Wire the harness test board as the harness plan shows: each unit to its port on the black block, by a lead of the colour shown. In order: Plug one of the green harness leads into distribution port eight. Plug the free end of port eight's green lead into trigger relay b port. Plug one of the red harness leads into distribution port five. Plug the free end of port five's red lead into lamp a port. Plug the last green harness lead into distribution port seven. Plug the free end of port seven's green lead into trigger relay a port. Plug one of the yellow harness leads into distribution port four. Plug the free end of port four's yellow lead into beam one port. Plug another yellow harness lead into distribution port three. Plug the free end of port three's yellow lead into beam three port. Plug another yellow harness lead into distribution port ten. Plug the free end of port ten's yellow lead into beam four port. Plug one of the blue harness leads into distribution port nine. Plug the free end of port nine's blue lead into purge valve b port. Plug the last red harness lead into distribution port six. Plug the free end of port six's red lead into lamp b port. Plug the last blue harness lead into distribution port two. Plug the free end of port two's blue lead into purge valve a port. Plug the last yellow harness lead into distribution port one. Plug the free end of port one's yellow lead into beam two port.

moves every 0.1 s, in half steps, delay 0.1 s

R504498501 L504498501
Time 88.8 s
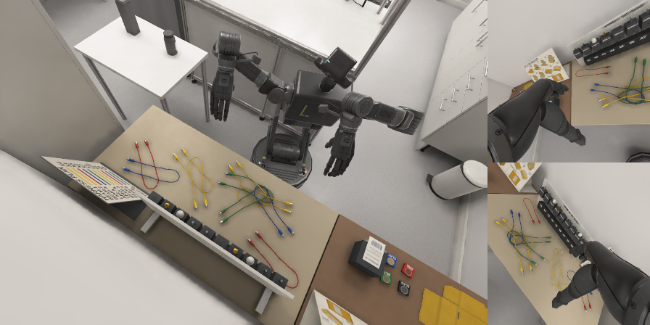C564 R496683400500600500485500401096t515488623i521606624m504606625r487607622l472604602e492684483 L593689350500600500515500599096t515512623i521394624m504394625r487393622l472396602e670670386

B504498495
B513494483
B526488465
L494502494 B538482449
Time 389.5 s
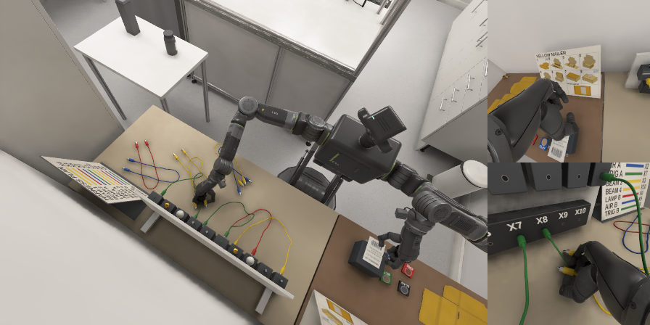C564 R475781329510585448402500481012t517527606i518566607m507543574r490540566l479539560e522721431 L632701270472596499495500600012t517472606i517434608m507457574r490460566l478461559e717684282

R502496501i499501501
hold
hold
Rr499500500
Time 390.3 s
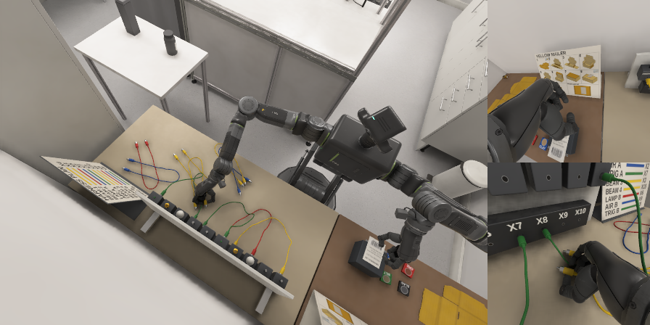C564 R475781329510585448402500481012t517527606i517566608m507543574r489540566l479539560e522721431 L632701270472596499495500600012t517472606i517434608m507457574r490460566l478461559e717684282

Rt500505500i500495500
hold
Ri501495500
Rt500502500i500495500
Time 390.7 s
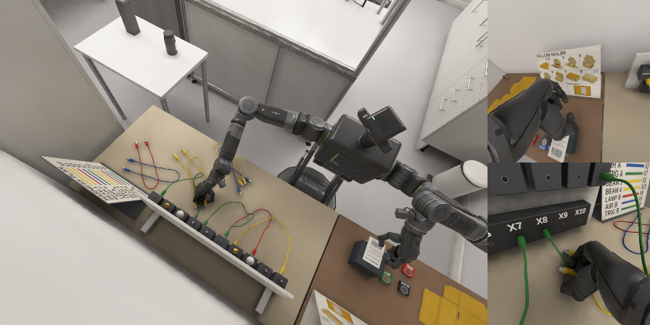C564 R475781329510585448402500481005t517532607i518562608m507543574r490540566l479539560e522721431 L632701270472596499495500600012t517472606i517434608m507457574r490460566l478461559e717684282

R504498501i500495500
Rt500502500i500495500
Rt500499499i500499499
Rt501508496i502491495m500500498r500500498l500501498
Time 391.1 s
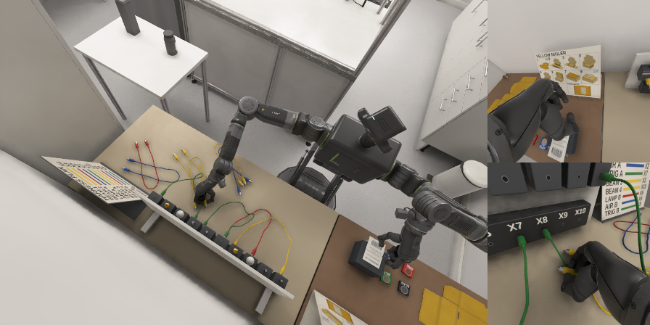C564 R475781330510585448402500481003t517533607i518558608m507543574r490540566l479539560e522721431 L632701270472596499495500600012t517472606i517434608m507457574r490460566l478461559e717684282

Rt502516491i503485490m500500497r500500497l500500497
Rt503520489i504482488m500500497l501500497
R502494501t502517491i503484490m500500497r500500497l501501497
R502486501t502512494i502487493m500500497r500500497l501501497
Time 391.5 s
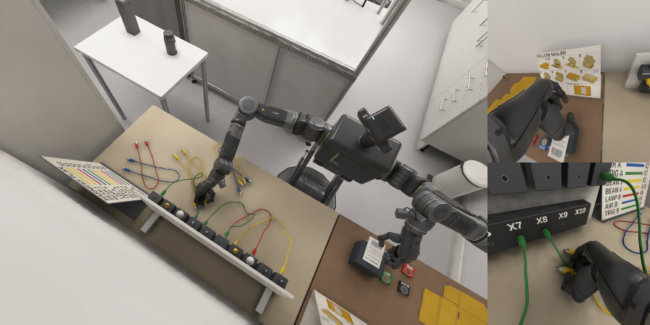C564 R475781330510585448402500481001t518534606i519558608m507543570r491540563l479539556e522721431 L632701270472596499495500600012t517472606i517434608m507457574r490460566l478461559e717684282

R502476501t501509495i502490495m500500497
R504466501499500502500m500500497r500500497l500500498
R504462501i502490494m500500497l500500498
R502462501m500500497r499501497l500500498
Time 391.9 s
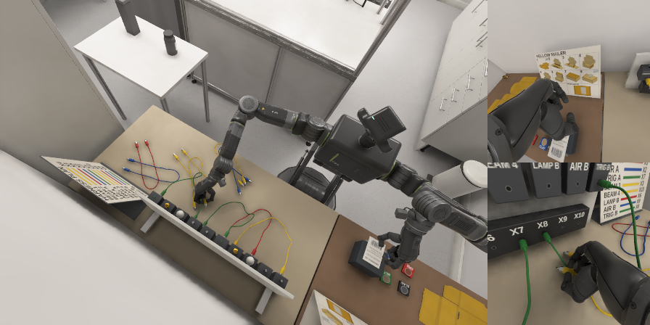C564 R475776330510585447402500481001t518534606i519557609m507543567r491540559l479540553e523721433 L632701270472596499495500600012t517472606i517434608m507457574r490460566l478461559e717684282

R503474499
R503484499m500501498l500501499
hold
R502494501m500501498r500501499l500501499
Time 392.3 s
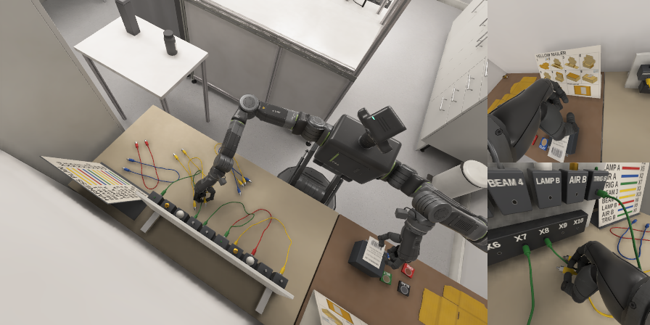C564 R475773330510585448402500481002t518534606i518557608m507544564r490541557l479541552e523720433 L632701270472596499495500600012t517472606i517434608m507457574r490460566l478461559e717684282

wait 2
Rr500501499l500501499
R505490504
R513470517496504499500
R524444536494508500500
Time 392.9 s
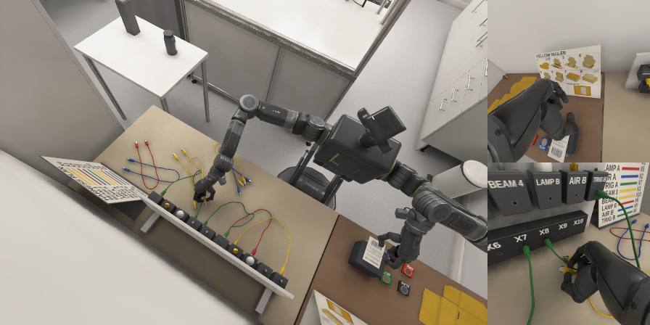C564 R475772330510585447402500481002t518534606i518557608m507545563r490542556l478542551e523720434 L632701270472596499495500600012t517472606i517434608m507457574r490460566l478461559e717684282

R530420553492510499500
R534404562490512499500t501510495i502489494r500501500
R528396567488514498500t501512494i503487493
R521394569485516499500t501514492i503486491
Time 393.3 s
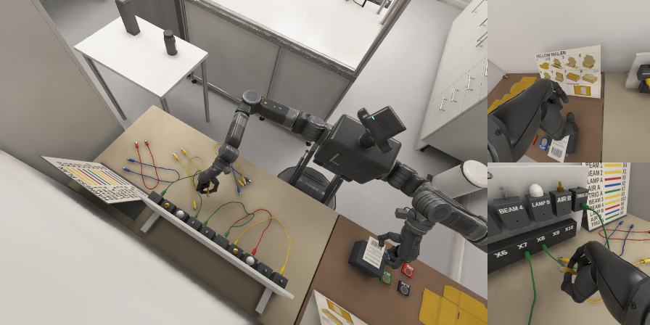C564 R480757340506581442401499489002t518534606i518557609m507545563r490543556l478542551e528724447 L632701270472596499495500600012t517472606i517434608m507457574r490460566l478461559e717684282

R513392568485516499500t502516491i504484490e530530548
R508394568485516499500t502518489i504482488e526530536
R502392568485518499500t502520488i504481486e519528525
R498390567485518501500e513520517
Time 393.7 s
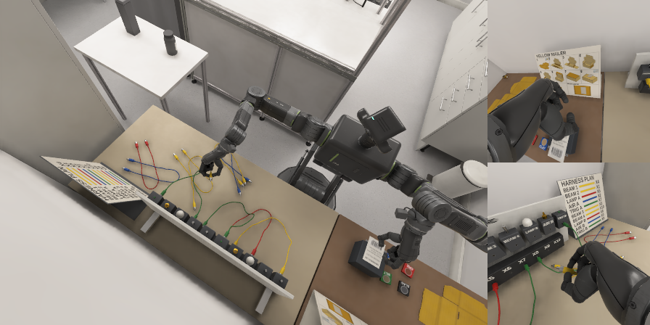C564 R482738352499575434400499500002t518534607i518557609m507545563r490543556l478542551e533729455 L632701270472596499495500600012t517472606i517434608m507457574r490460566l478461559e717684282

R497388564485518501500i504480486
R497384558485518501500
R496380547485520501500
R498378535484520503500
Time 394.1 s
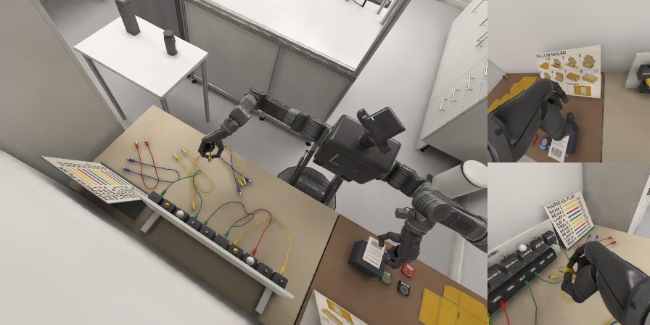C564 R480716364491568427401499512001t518534607i519557609m507545563r490543556l478542551e534730456 L632701270472596499495500600012t517472606i517434608m507457574r490460566l478461559e717684282

R499376523484520505500
R497374514484518505500
R497372508485518506500t502518489i503482487
R496372505485520506500t502516491i503484489m500501500
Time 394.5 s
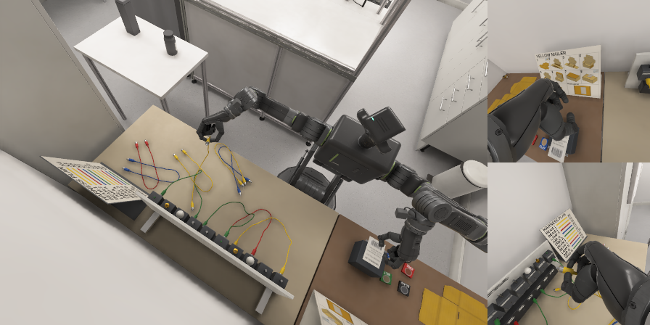C564 R479693368480559422403499524001t518534607i519557609m507545563r490543556l478542551e530722449 L632701270472596499495500600012t517472606i517434608m507457574r490460566l478461559e717684282

R499376502485520506500t502511494i502488493m500501499r499501499
R499376502485518506500t501510494i501489493e487434453
R499382502485518506500t501510495e493432458
R499390504487516506500m500500501
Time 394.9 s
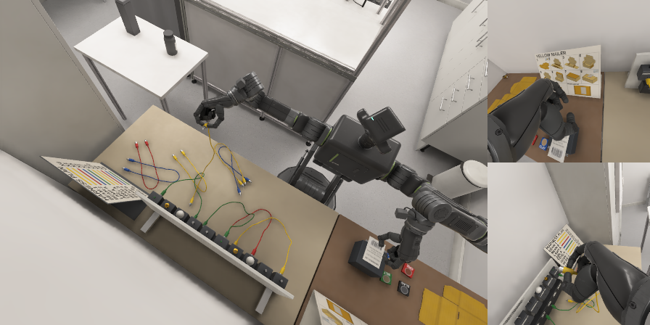C564 R478670369469551420407499536002t518534607i518557609m507546562r489544555l478542550e527709440 L632701270472596499495500600012t517472606i517434608m507457574r490460566l478461559e717684282

R499400504488516504500i502490494
R499404502490514505500
R499406502488514504500
R499408502489514507500t501511494i502489493
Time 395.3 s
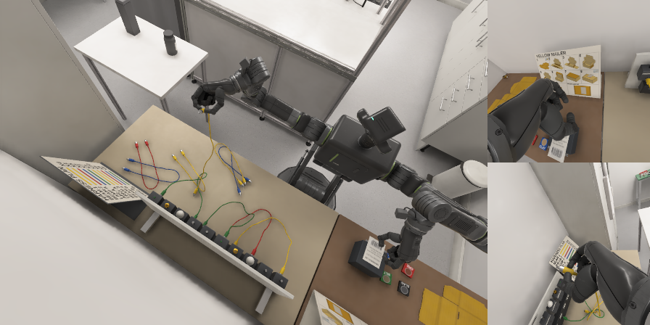C564 R476651369459544420411500545002t518534607i518557609m507546563r489544555l478542550e527697432 L632701270472596499495500600012t517472606i517434608m507457574r490460566l478461559e717684282

R501414503490514505500t501510495i502490494
R502428501492512506500
R504454501t501511494i503489493
Rt501510495i502490494
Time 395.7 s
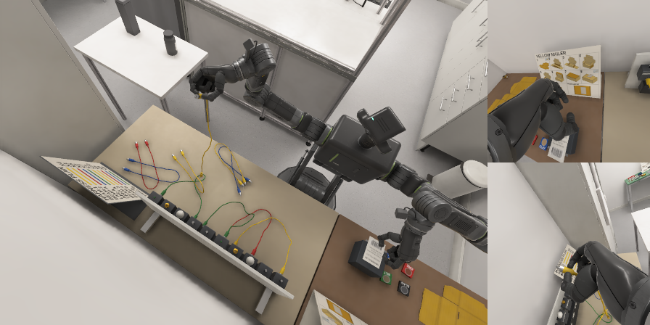C564 R476636370452538421415500552002t518534607i518557609m507546563r489544555l478542550e530689426 L632701270472596499495500600012t517472606i517434608m507457574r490460566l478461559e717684282

Ri501490493
hold
hold
hold
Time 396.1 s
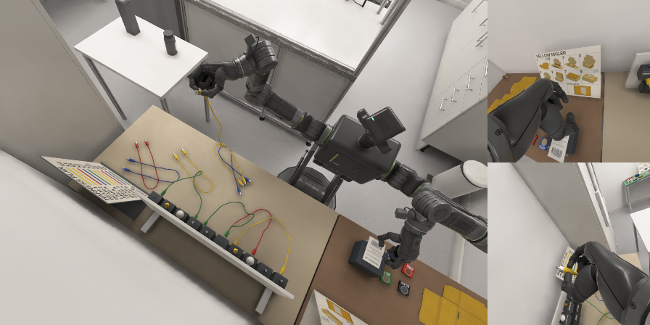C564 R475635370451538421415500553002t517534607i519557609m507546563r489544555l478542550e530688426 L632701270472596499495500600012t517472606i517434608m507457574r490460566l478461559e717684282

hold
hold
hold
hold
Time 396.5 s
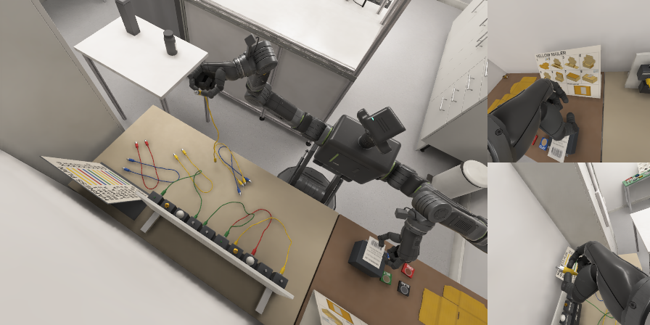C564 R475635370451538421415500553002t517534607i519557609m507546563r489544555l478542550e530689426 L632701270472596499495500600012t517472606i517434608m507457574r490460566l478461559e717684282

hold
hold
hold
hold
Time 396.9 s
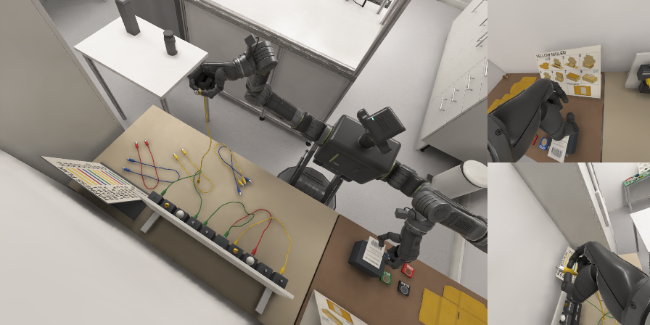C564 R475635370451538421415500553002t517534607i519557609m507546563r489544555l478542550e530689426 L632701270472596499495500600012t517472606i517434608m507457574r490460566l478461559e717684282

hold
hold
hold
hold
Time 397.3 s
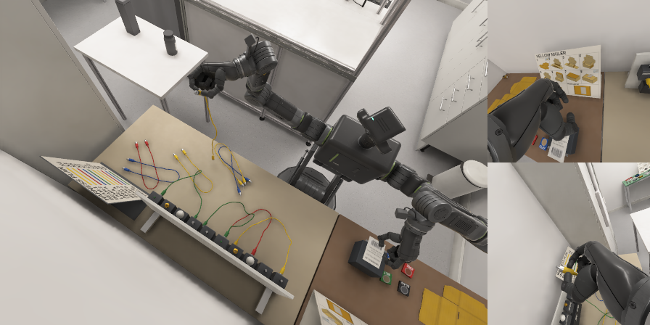C564 R475635370451538421415500553002t517534607i519557609m507546563r489544555l478542550e530689426 L632701270472596499495500600012t517472606i517434608m507457574r490460566l478461559e717684282

hold
hold
hold
hold
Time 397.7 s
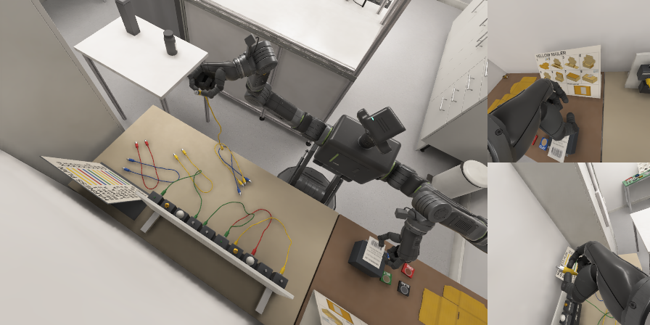C564 R475635370451538421415500553002t517534607i519557609m507546563r489544555l478542550e530689426 L632701270472596499495500600012t517472606i517434608m507457574r490460566l478461559e717684282

hold
hold
hold
hold
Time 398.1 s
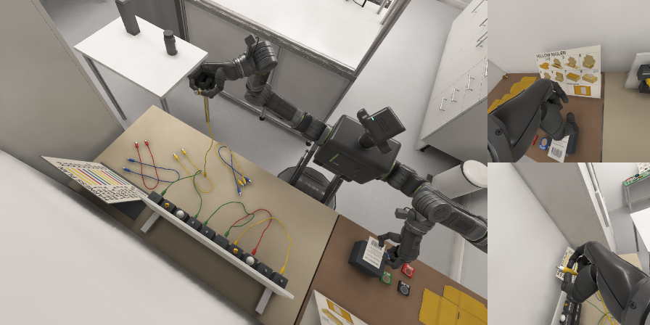C564 R475635370451538421415500553002t517534607i519557609m507546563r489544555l478542550e530689426 L632701270472596499495500600012t517472606i517434608m507457574r490460566l478461559e717684282

hold
hold
hold
Rt503510495
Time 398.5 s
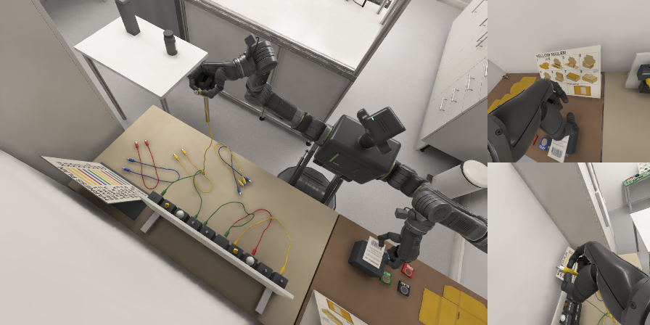C564 R475635370451538421415500553002t517534607i519557609m507546563r489544555l478542550e530689426 L632701270472596499495500600012t517472606i517434608m507457574r490460566l478461559e717684282

hold
hold
hold
hold
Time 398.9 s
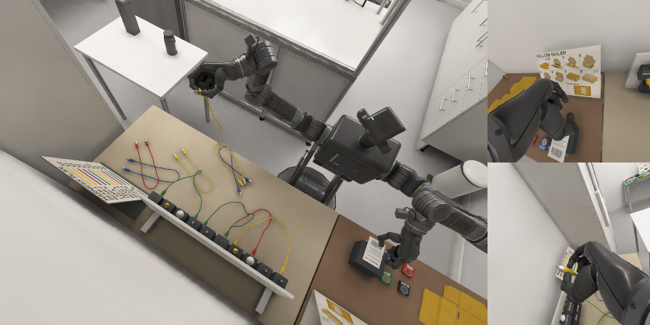C564 R475635370451538421415500553002t518534607i519557609m507546563r489544555l478542550e530689426 L632701270472596499495500600012t517472606i517434608m507457574r490460566l478461559e717684282

hold
hold
hold
hold
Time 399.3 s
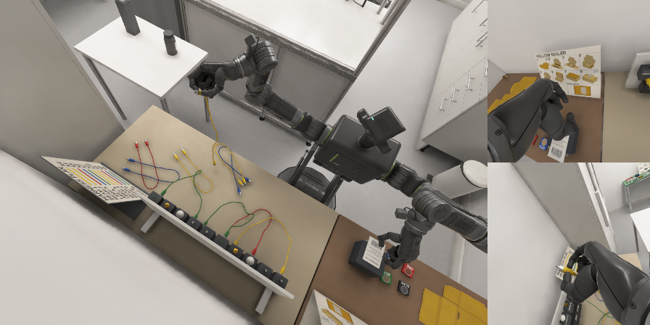C564 R475635370451538421415500553002t518534607i519557609m507546563r489544555l478542550e530689426 L632701270472596499495500600012t517472606i517434608m507457574r490460566l478461559e717684282

hold
hold
hold
hold
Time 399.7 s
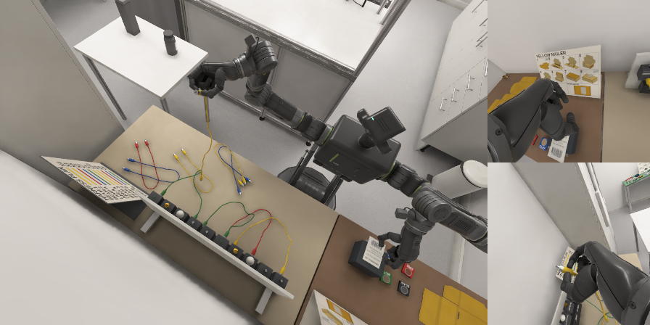C564 R475635370451538421415500553002t519534607i519557609m507546563r489544555l478542550e530689426 L632701270472596499495500600012t517472606i517434608m507457574r490460566l478461559e717684282

hold
hold
hold
hold
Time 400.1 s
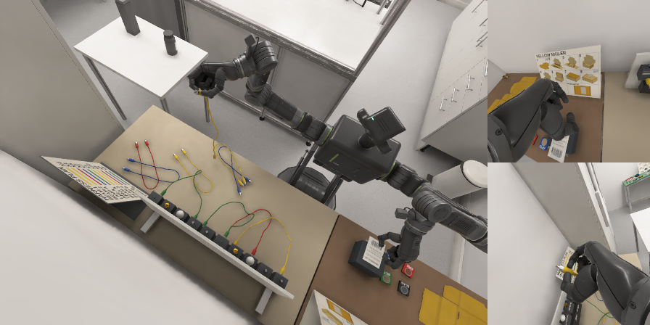C564 R475635370451538421415500553002t519534607i519557609m507546563r489544555l478542550e530689426 L632701270472596499495500600012t517472606i517434608m507457574r490460566l478461559e717684282

hold
hold
hold
hold
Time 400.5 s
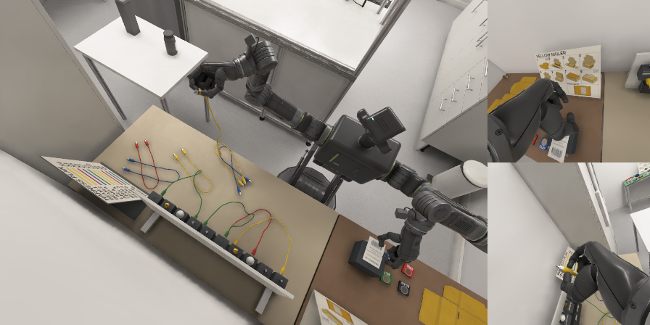C564 R475635370451538421415500553002t519534607i519557609m507546563r489544555l478542550e530689426 L632701270472596499495500600012t517472606i517434608m507457574r490460566l478461559e717684282

hold
hold
hold
hold
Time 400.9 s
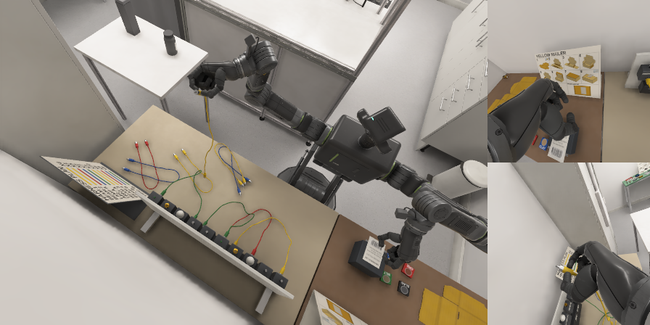C564 R475635370451538421415500553002t519534607i519557609m507546563r489544555l478542550e530689426 L632701270472596499495500600012t517472606i517434608m507457574r490460566l478461559e717684282

hold
hold
hold
hold
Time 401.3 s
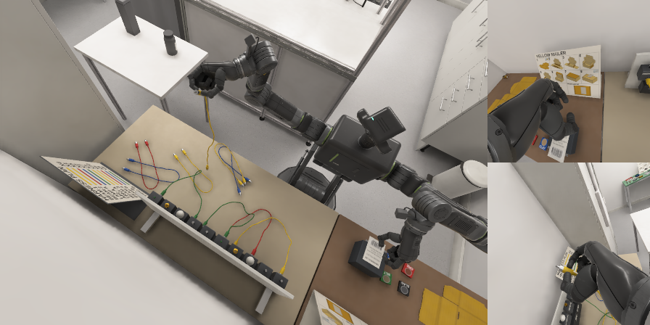C564 R475635370451538421415500553002t519534607i519557609m507546563r489544555l478542550e530689426 L632701270472596499495500600012t517472606i517434608m507457574r490460566l478461559e717684282

hold
hold
hold
hold
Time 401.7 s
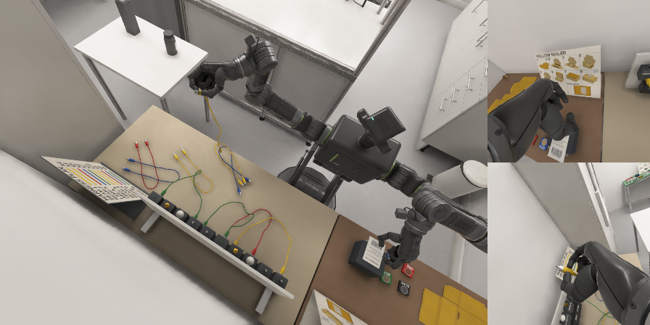C564 R475635370451538421415500553002t519534607i519557609m507546563r489544555l478542550e530689426 L632701270472596499495500600012t517472606i517434608m507457574r490460566l478461559e717684282

hold
hold
hold
hold
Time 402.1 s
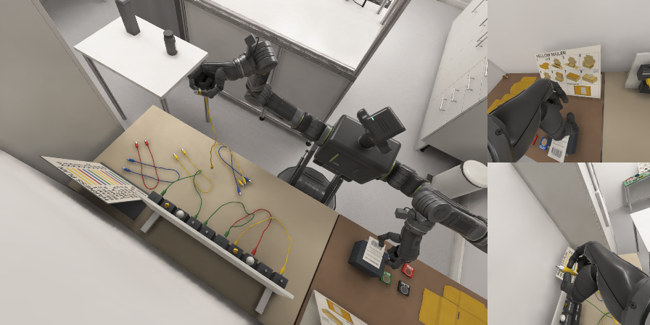C564 R475635370451538421415500553002t519534607i519557609m507546563r489544555l478542550e530689426 L632701270472596499495500600012t517472606i517434608m507457574r490460566l478461559e717684282

hold
hold
hold
hold
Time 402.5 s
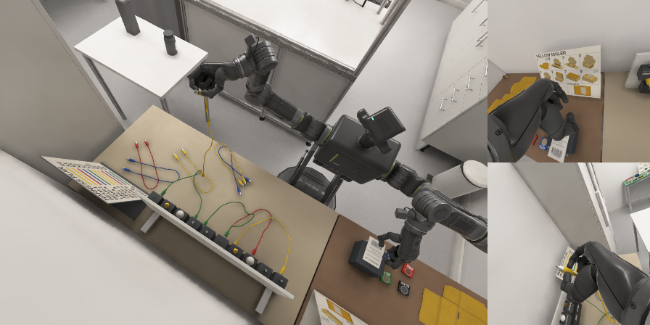C564 R475635370451538421415500553002t519534607i519557609m507546563r489544555l478542550e530689426 L632701270472596499495500600012t517472606i517434608m507457574r490460566l478461559e717684282

hold
hold
hold
hold
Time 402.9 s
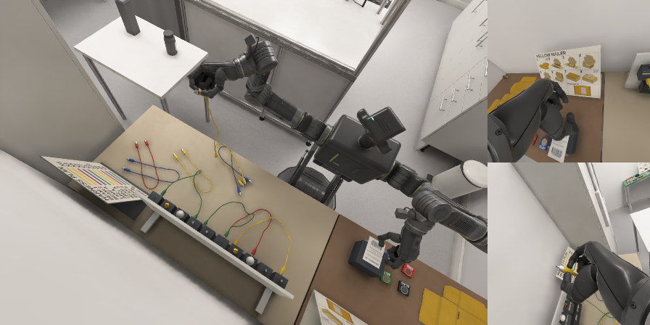C564 R475635370451538421415500553002t519534607i519557609m507546563r489544555l478542550e530689426 L632701270472596499495500600012t517472606i517434608m507457574r490460566l478461559e717684282

hold
hold
hold
hold
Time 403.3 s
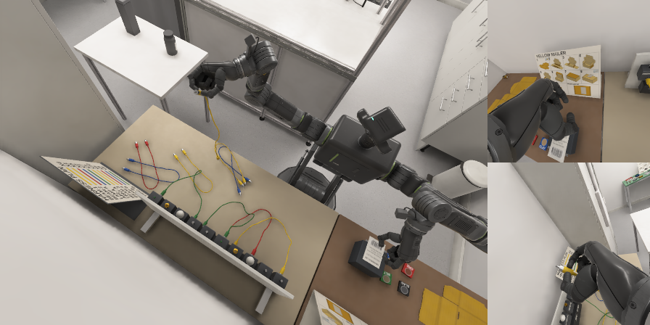C564 R475635370451538421415500553002t519534607i519557609m507546563r489544555l478542550e530689426 L632701270472596499495500600012t517472606i517434608m507457574r490460566l478461559e717684282

hold
hold
hold
hold
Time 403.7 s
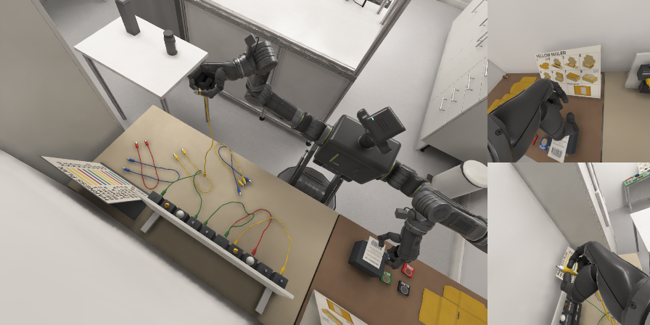C564 R475635370451538421415500553002t519534607i519557609m507546563r489544555l478542550e530689426 L632701270472596499495500600012t517472606i517434608m507457574r490460566l478461559e717684282

hold
hold
hold
hold
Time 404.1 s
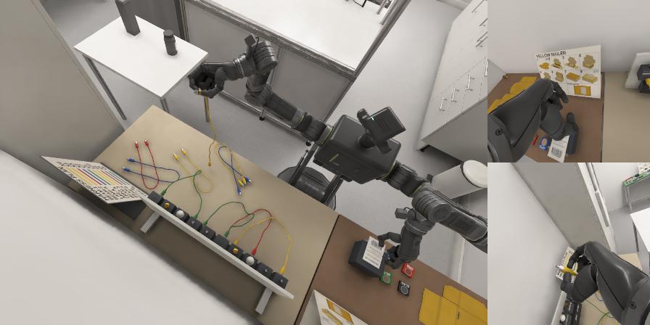C564 R475635370451538421415500553002t519534607i519557609m507546563r489544555l478542550e530689426 L632701270472596499495500600012t517472606i517434608m507457574r490460566l478461559e717684282

hold
hold
hold
hold
